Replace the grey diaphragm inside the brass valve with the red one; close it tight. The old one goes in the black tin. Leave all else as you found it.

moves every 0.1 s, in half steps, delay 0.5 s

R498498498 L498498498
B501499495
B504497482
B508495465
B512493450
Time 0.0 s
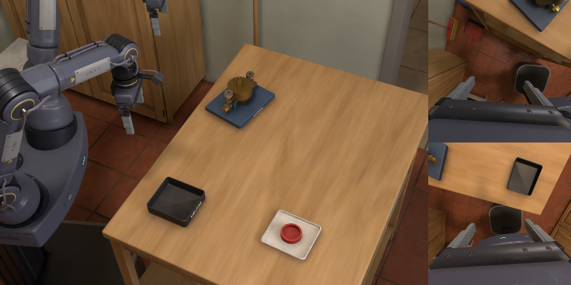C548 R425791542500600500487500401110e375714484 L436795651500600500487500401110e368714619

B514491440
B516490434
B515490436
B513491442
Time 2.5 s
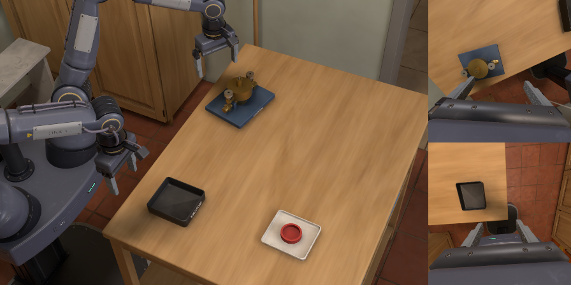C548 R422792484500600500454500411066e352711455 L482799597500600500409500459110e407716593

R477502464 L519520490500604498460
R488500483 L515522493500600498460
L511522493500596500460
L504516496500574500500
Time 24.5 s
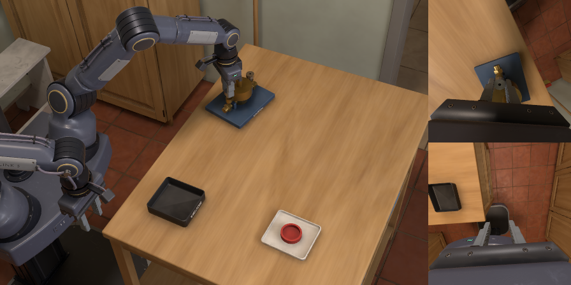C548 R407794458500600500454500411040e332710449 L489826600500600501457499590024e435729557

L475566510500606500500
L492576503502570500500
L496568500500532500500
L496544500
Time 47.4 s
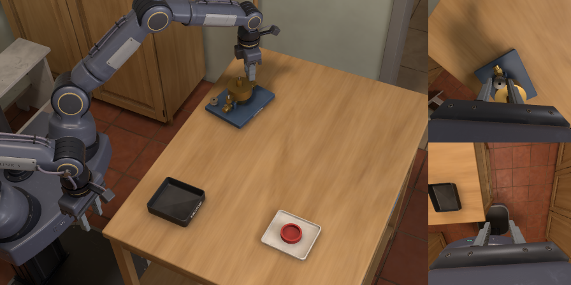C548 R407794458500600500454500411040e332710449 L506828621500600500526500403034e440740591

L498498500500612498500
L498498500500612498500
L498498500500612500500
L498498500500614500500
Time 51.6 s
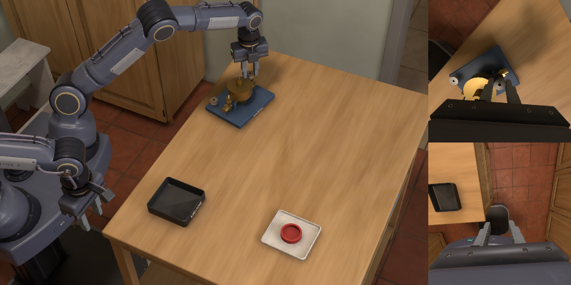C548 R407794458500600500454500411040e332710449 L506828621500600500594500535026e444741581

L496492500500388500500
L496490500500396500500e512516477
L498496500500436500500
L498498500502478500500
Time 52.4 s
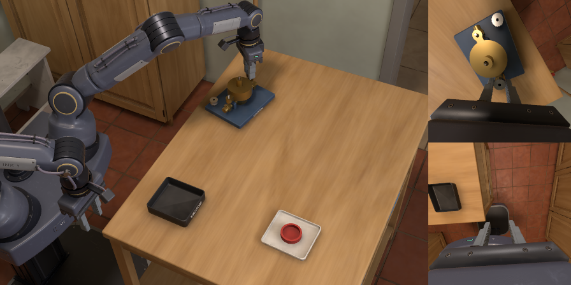C548 R407794458500600500454500411040e332710449 L506827621500600500466500594026e448745573

L496476500500504500500
L496472502500524500500
L493476505500548500500
L484482519500578500500
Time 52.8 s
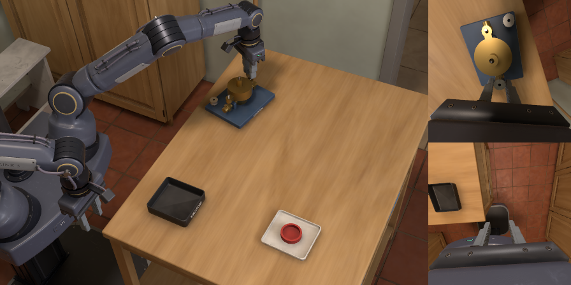C548 R407794458500600500454500411040e332710449 L506827621500600500448500586026e449746572

L477490532500600500500
L470496541500612498500
L470502541500616498500
L477514530500614500500
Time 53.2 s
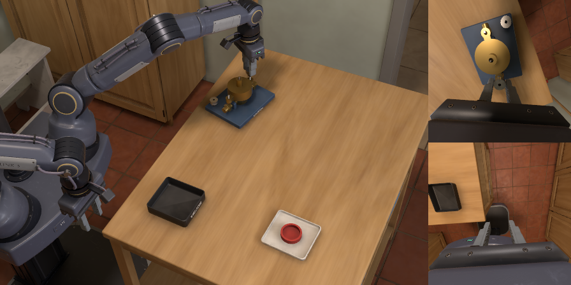C548 R407794458500600500454500411040e332710449 L506823621500600500455500589026e448744573

L486530519500614500500
L491542507500616500500
L496550502500610500500
L498554498500570500500
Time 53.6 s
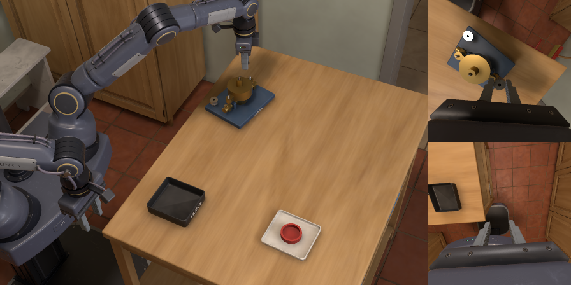C548 R407794458500600500454500411040e332710449 L502821627500600500522500597026e444740579

L498558498500532500500
L498544500
L498524500500502498510
L496508498
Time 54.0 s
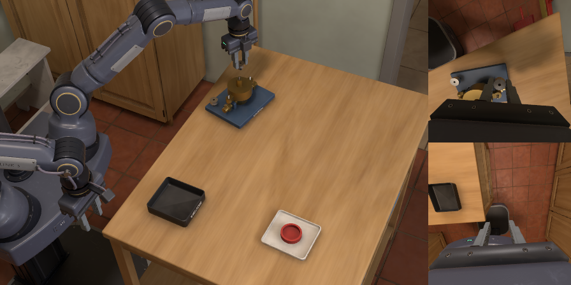C548 R407794458500600500454500411040e332710449 L499828632500600500589500546026e442740586

hold
hold
L498498500
hold
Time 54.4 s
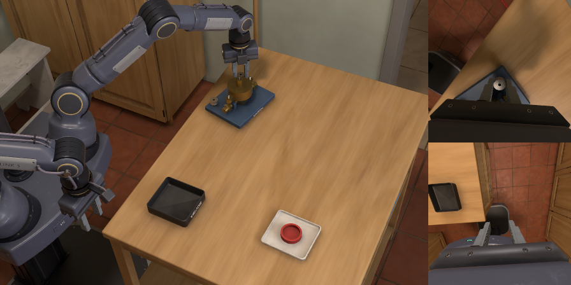C548 R407794458500600500454500411040e332710449 L499840632499600500599501515026e444745589

hold
hold
hold
hold
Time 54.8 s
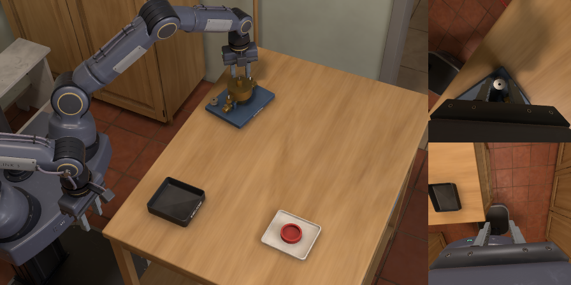C548 R407794458500600500454500411040e332710449 L499841632500600500599500515036e444745589

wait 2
L498476500
L498454498500506500500
L498438498500536500500
L498434500500568500500
L498434500500590500500
L498440498500600500500
L497446492500606500500
L496456483500606500500
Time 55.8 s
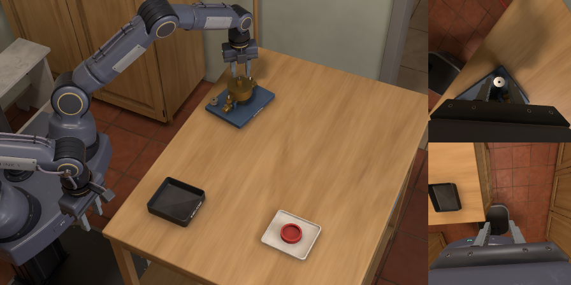C548 R407794458500600500454500411040e332710449 L499837632500600500599500513036e443743589

L495470469500604500500
L494482457500606500500
L495490447500604500500
L494496443500604500500
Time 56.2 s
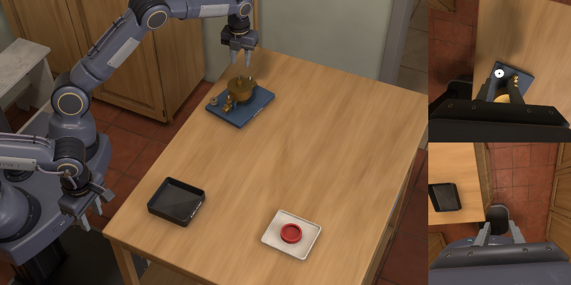C548 R407794458500600500454500411040e332710449 L499823632500600500588500453036e438737591

L494498441500604500500
L493498445500596500500
L494498457500576500500
L497496474500548500500
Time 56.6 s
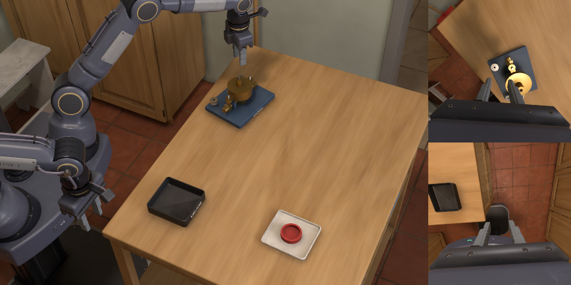C548 R407794458500600500454500411040e332710449 L499817626500600500529500404036e433732592

L497498488500524500500
L496500496
hold
hold
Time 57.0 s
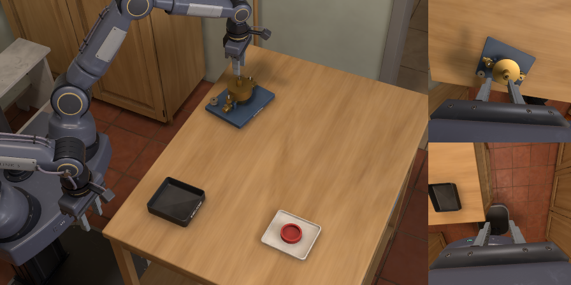C548 R407794458500600500454500411040e333710449 L498816614499600500454500411036e429728591

hold
hold
hold
L498514500
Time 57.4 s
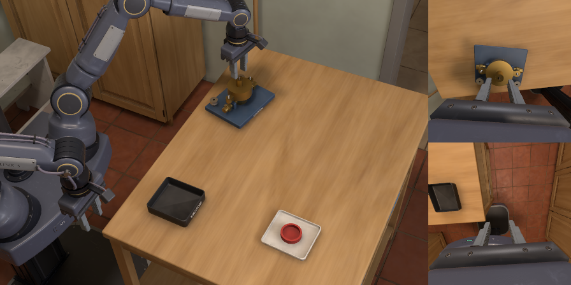C548 R407794458500600500454500411040e332710449 L498816610499600500435500424036e428728591

L498530500498500498500
L498540500
L498538500e517512496
L498532500
L498522500
L498510500
hold
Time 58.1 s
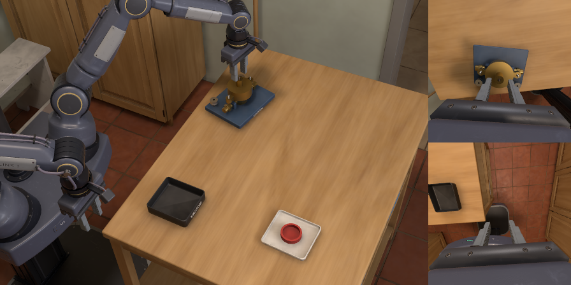C548 R407794458500600500454500411040e332710449 L498819610499600500436500424036e429729592

hold
L496498500500500500464
hold
hold
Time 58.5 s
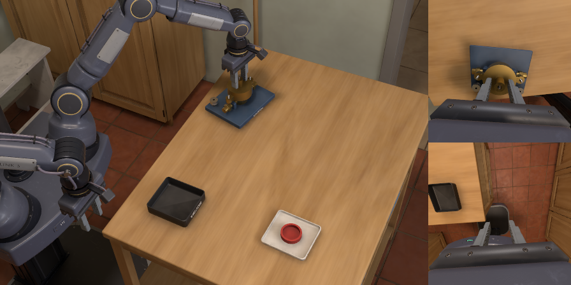C548 R407794458500600500454500411040e332710449 L498827610500600499436500424036e431731591

hold
hold
hold
hold
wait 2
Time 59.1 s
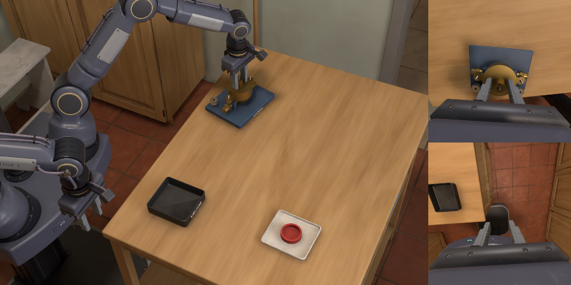C548 R407794458500600500454500411040e332710449 L498828610500600499436500424027e432731591

hold
L498482498
L498464498
L500446500
L498430500
L505414494
L515408487
L540438466
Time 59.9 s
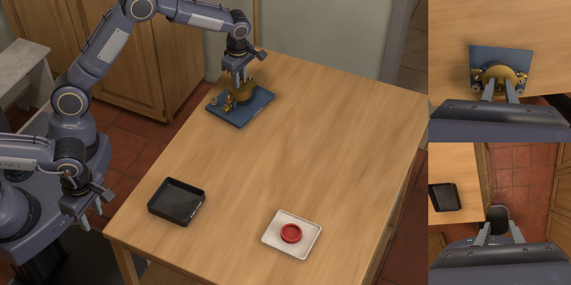C548 R407794458500600500454500411040e332710449 L498827610500600499436499424021e431731591

L566476446
L581498436
L581504436
L570520445
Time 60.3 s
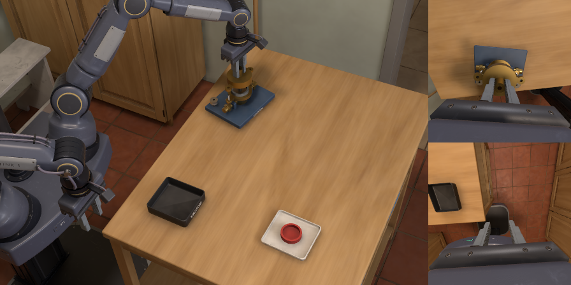C548 R407794458500600500454500411040e332710449 L498814610500600499436500424021e427727590

L561540450
L542566466
L520584484
L504594496
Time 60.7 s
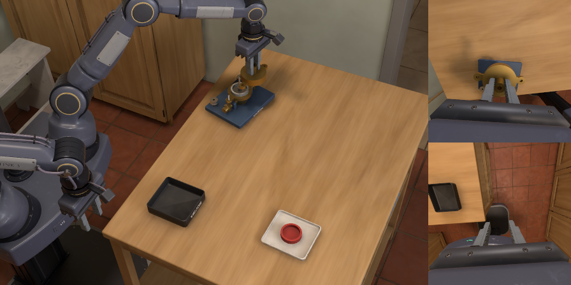C548 R407794458500600500454500411040e332710449 L511807600499600499435499424021e436733586

L498590500
L494578499
L496556500
L496536500
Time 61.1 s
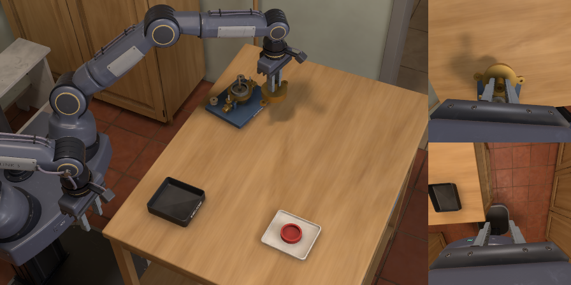C548 R407794458500600500454500411040e332710449 L524814590500600499435499424021e447746581

L496522500500500500514
hold
hold
hold
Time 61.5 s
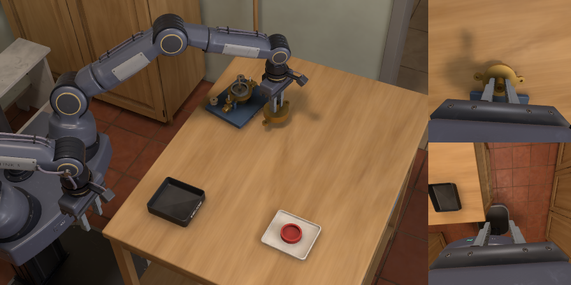C548 R407794458500600500454500411040e332710449 L526837589500600499436500424021e451753581

hold
hold
hold
hold
